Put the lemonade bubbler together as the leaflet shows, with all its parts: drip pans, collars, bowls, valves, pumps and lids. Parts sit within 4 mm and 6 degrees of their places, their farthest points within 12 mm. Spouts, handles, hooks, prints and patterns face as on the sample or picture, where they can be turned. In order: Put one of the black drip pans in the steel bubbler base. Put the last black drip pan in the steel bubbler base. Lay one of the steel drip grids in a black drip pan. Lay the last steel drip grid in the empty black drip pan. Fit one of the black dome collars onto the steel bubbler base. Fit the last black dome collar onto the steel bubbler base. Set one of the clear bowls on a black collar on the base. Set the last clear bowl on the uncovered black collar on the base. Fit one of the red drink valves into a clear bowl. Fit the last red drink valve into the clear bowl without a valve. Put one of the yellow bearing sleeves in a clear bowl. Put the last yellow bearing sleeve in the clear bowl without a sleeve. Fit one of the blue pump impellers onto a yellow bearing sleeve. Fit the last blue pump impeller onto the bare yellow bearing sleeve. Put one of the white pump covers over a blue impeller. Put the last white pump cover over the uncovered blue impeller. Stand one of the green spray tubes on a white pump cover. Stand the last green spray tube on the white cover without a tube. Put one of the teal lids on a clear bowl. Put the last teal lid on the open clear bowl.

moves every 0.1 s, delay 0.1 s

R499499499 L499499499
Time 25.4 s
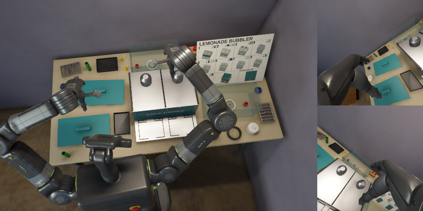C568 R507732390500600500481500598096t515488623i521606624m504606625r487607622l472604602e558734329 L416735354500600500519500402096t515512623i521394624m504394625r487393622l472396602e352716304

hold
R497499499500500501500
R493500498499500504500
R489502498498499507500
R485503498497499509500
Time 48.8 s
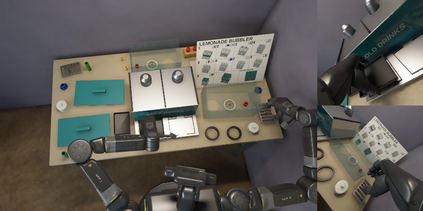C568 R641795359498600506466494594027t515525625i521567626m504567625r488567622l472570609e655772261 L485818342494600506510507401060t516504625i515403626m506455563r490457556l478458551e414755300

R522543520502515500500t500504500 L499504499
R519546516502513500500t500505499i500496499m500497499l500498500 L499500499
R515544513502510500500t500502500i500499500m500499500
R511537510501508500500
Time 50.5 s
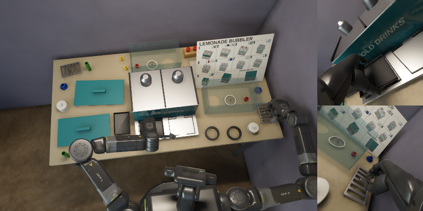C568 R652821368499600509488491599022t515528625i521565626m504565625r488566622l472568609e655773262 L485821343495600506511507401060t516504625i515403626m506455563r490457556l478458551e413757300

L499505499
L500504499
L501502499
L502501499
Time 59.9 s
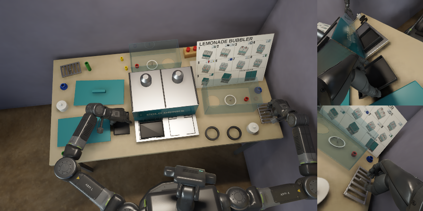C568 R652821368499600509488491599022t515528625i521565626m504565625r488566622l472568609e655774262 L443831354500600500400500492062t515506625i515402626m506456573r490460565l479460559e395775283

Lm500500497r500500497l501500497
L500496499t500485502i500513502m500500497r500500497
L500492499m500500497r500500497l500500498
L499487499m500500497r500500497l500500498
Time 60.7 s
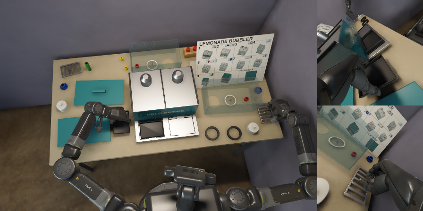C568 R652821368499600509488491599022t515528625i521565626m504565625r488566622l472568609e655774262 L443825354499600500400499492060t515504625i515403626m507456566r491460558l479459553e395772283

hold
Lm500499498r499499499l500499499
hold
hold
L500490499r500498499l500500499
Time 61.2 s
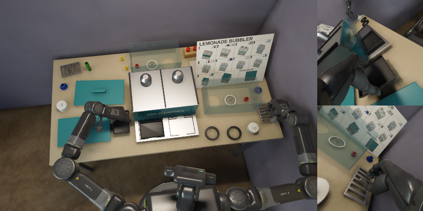C568 R652821368499600509488491599022t515528625i521565626m504565625r488566622l472568609e655774262 L444825354500600500400500492060t515504625i515403626m507455562r490459557l478458552e395772283

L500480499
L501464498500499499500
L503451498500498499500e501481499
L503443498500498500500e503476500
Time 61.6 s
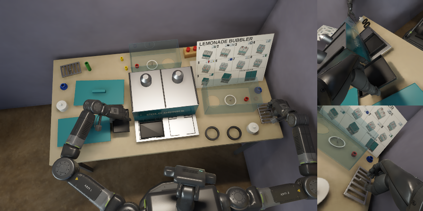C568 R652821368499600509488491599022t515528625i521565626m504565625r488566622l472568609e655774262 L444812354500600500400500490060t515504625i515403626m507455562r490457556l478458551e395767282

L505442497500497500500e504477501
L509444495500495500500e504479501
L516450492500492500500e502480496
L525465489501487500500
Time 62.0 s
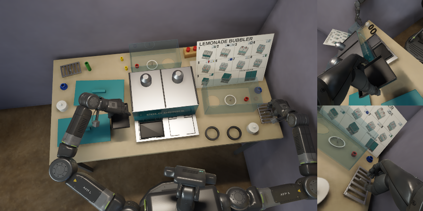C568 R652822368499600509488491599022t515528625i521565626m504565625r488566622l472568609e655773262 L447792353500600500401500485060t515504625i515403626m507455562r490457556l478458551e396758282

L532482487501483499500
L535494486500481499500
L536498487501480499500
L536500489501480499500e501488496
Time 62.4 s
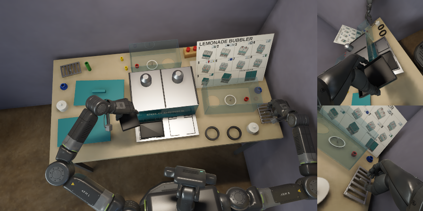C568 R652821368499600509488491599022t515528625i521565626m504565625r488566622l472568609e655773262 L463785347500600501409501458060t515504625i515403626m507455562r490457556l478458551e395754278

L536501490501480499500e506483500
L537502491501480499500
L536505492501480500500
L535502494501481500500
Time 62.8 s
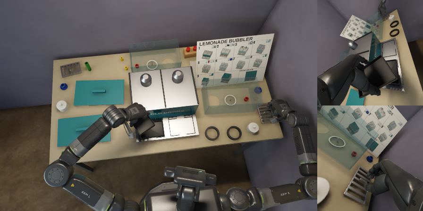C568 R652822368499600509488491599022t515528625i521565626m504565625r488566622l472568609e655774262 L477786344500600503423502437060t515504625i515403626m507455562r490457556l478458551e398747279

L535503494501480499500
L535503496501480499500
L535503498501480500500e531474520
L535505499501480500500e537473521
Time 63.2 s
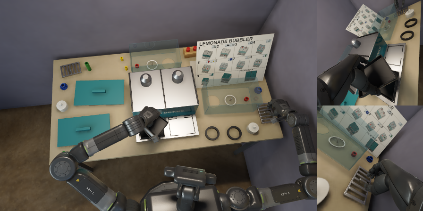C568 R652821368499600509488491599022t515528625i521565626m504565625r488566622l472568609e655774262 L493788342499600504447503416060t515504625i515403626m507455562r490457556l478458551e409738286

L535506500501480500500e541476522
L535509501501480500500e545481524
L534512503502480500500e548485524
L534520504501480500500e553491526
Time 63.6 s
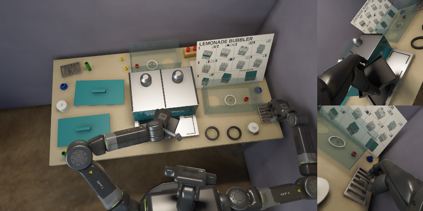C568 R652821368499600509488491599022t515528625i521565626m504565625r488566622l472568609e655774262 L507792342497600505469504405060t515504625i515403626m507455562r490457556l478458551e427729296

L533528506501481500500e555498526
L531538507501482500500
L528545507501483500500
L524542506501486500500
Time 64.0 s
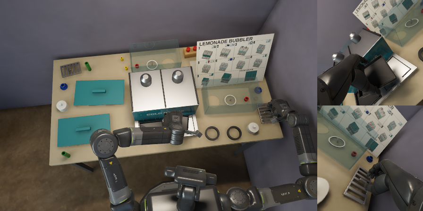C568 R652822368499600509488491599022t515528625i521565626m504565625r488566622l472568609e655774262 L520805345495600505496505400060t515504625i515403626m507455562r490457556l478458551e450732306

L519535504501489500500e539519516
L512524502501493500500e526512509
L504514500
L500505499500499500500
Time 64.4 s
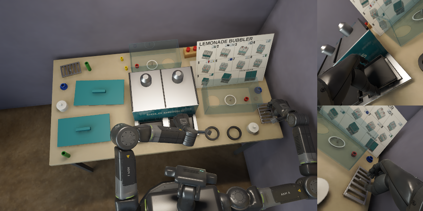C568 R652821368499600509488491599022t515528625i521565626m504565625r488566622l472568609e655773262 L528819347494600505509506401060t515504625i515403626m507455562r490457556l478458551e461738311

L499501499
hold
hold
hold
L498500501501500499500t499487501i501514502
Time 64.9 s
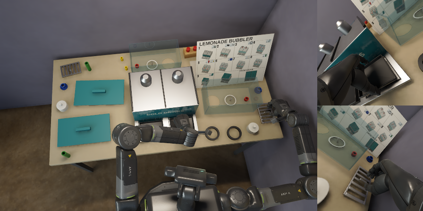C568 R652821368499600509488491599022t515528625i521565626m504565625r488566622l472568609e655773262 L528820347494600505510505401060t515504625i515403626m507455562r490457556l478458551e462738311

L498502503
L498503502
L499504500t500485502i500512502
L499504499
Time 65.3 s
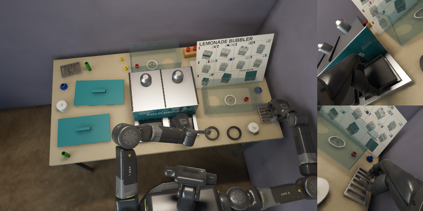C568 R652821368499600509488491599022t515528625i521565626m504565625r488566622l472568609e655773262 L527822348495600505510506401060t514505624i515404626m507455562r490457556l478458551e461740312

L499504499
L501502499
L502501499t501487502i500514502e501508504
L501501499501501497500e493511504
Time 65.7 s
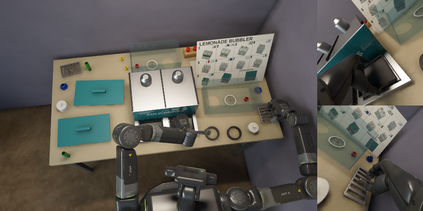C568 R652821368499600509488491599022t515528625i521565626m504565625r488566622l472568609e655774262 L528824348495600506510506401060t514504625i515403626m507455562r490457556l478458551e462741312

L498501498502501495500e487514505
L498499496502500496500
L498501495
L499499498496500499500
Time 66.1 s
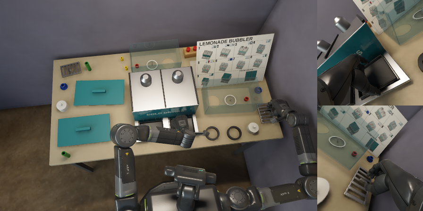C568 R652821368499600509488491599022t515528625i521565626m504565625r488566622l472568609e655774262 L528824347499600507510507401060t515504625i515403626m507455562r490457556l478458551e458745314

L499502501493500499500
L499502502494500499500
L499501501496500499500
hold
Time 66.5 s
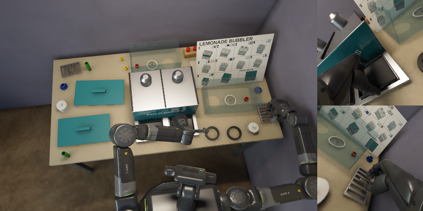C568 R652821368499600509488491599022t515528625i521565626m504565625r488566622l472568609e655774262 L528825348501600499510499401060t515504625i515403626m507455562r490457556l478458551e456746314

L499500500
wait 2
Lt500490502i501510502
L499499499t500497501i500503501
L499498499t500501500i500499500
Li500499500
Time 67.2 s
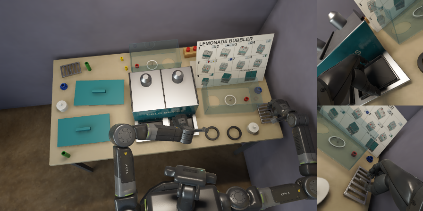C568 R652821368499600509488491599022t515528625i521565626m504565625r488566622l472568609e655774262 L528825348501600499510499401064t515507625i515401626m507455562r490457556l478458551e456747314

Lt500501500i500499500
Lt500501500i500499500
Lt500503499i500497499
hold
Lm500501502r500501501l500501501
Li500498500m500501506r500501502
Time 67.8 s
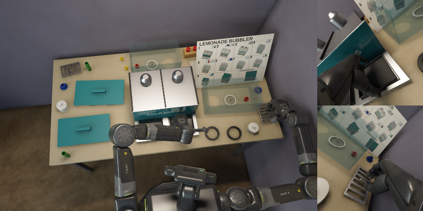C568 R652821368499600509488491599022t515528625i521565626m504565625r488566622l472568609e655774262 L528825348501600499510498401068t515510624i515398625m507455563r490457556l478459551e456747314

Lt500501500m500501508r500502506l501502505
Lt500498501i500502501m500501507r500501504l501501504
Lm500500505l501502504
Lm500500503r500502503l501501503
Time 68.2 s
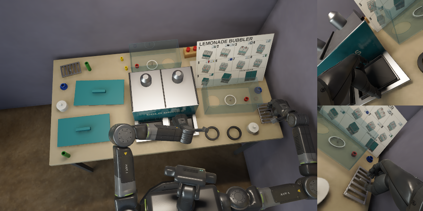C568 R652821368499600509488491599022t515528625i521565626m504565625r488566622l472568609e655774262 L528825348501600499510498401066t515509624i515399625m507457572r490459561l479461556e456747314

Lm500500502r500502503
Li500499500r500501503l500500502
hold
Lr500499501l500500501
Lr500499501l500499501
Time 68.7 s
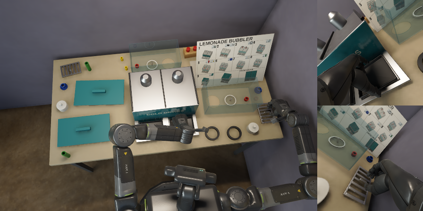C568 R652821368499600509488491599022t515528625i521565626m504565625r488566622l472568609e655774262 L528825348501600499510498401065t515508624i515399625m507457574r490460565l479461559e456747314

R498500499 L499496499r500499501
R496502500 L499489499
R494506500 L495480497500502500500r500500501e495486494
R494512500500499500500 L485471491500505500500e481480489
R496515499 L474466484500507500500
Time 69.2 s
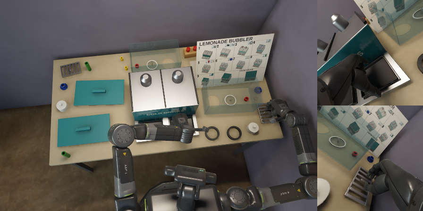C568 R650825368499600508488491599022t515528625i521565626m504565625r488566622l472568609e655774262 L525818347500600499507498400065t515508624i515399625m507457574r490460566l478461559e452741312

R498512499 L465468479499510500500
R498508499t500504500i500497500m500496500r500496500l500496500 L460473477499512500500
R499503500t500505499i500497499m500499500 L458473477499512500500
Rt500502500i500498500r500499500l500499500 L458473477499512500500e448491466
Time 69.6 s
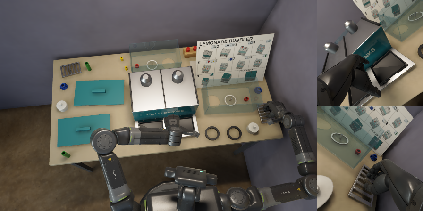C568 R650829368499600508488491599017t515531624i521563625m504563625r488563622l472565609e655774263 L509806338500600498491498400065t515508624i515399625m506457574r490460566l478461559e430736302

Rt500504500i500495500m500496500r500495500l500495500 L458473478499512500500
R499498499r500495500 L457473480499512501500
R499494500t500504500i500494500m500495500r500494500l500495500 L456472482499512501500
R499490500t500505500i500494500m500495500r500494500l501495500 L456473484498513500500
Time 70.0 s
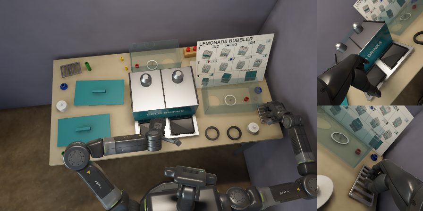C568 R650829368499600508488491599010t515534624i521558626m504560625r488559622l472561609e655774263 L493796331499600497476497403065t515508624i515399625m506457574r490460566l478461559e408736285

R500486499i500494500m500495500r500494500l501495500 L456472485498513500500
R500485499t500499500i500499499m500495500r500495500l500495500 L455471486499513501500e467516457
R500489499t500498500i500501499m500495500l500496500 L455472487500513501500e474515459
R500494499t500502499i500497499m500500499 L455472489499513501500
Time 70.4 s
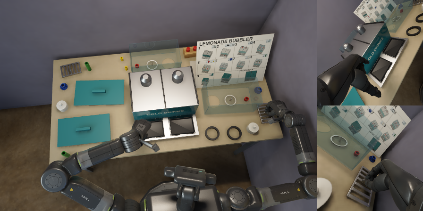C568 R650824368499600509488491599002t515537625i521554625m504554625r487552622l472555609e655774263 L475784325499600496459496409065t515508624i515399625m507457574r490460566l478461559e393743267

R499496499t500509498i500494499m500500499 L454472491499513501500
Rt501514496i499491498m500500499 L454472492499513501500
Rt500501501i500499501m500497501 L454472494499513501500
Rt500500501m500499501 L453471496499513501500
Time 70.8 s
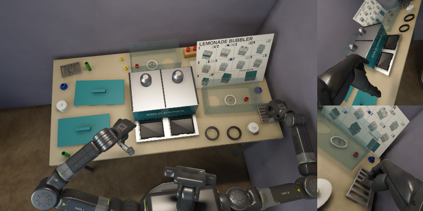C568 R650823368499600509488491599000t515542624i521552626m504552625r488551622l473553609e655774263 L453771322497600495441495420065t515508624i515399625m507457574r490460566l478461559e387751256

Rt501502499i500496498 L454472497499513501500
Rt501509497i499494498m500498499 L456474497499512501500e499499493
Rt501512496i499494497 L462478498500510501500
Rt501505499i500499500m500499500 L471485499500508501500
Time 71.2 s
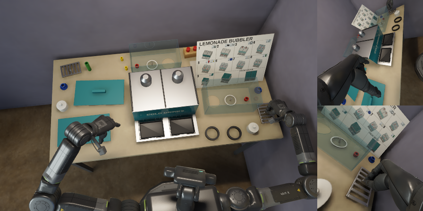C568 R650823368499600509488491599000t514541624i521549625m504551625r488551622l473553609e655774263 L435761321496600495428494431065t515508624i515399625m506457574r490460566l478461559e386752252

L483496499500505501500
L493503499
Ri500499499 L498503499
L500501499500500500500
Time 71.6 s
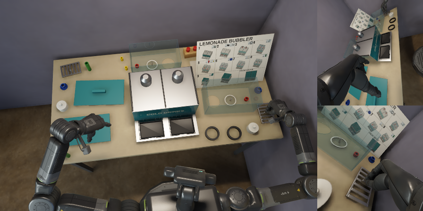C568 R650823368499600509488491599000t514541624i521550625m504551625r488551622l473553609e655774263 L430760322495600496425493434065t515508624i515399625m507457574r490460566l478461559e385753252

hold
Rt501504499
Ri500501500
Rt501504499
hold
hold
Rt501504499
hold
Ri501501500
Rt501503499
hold
Ri500502500
hold
L499499499
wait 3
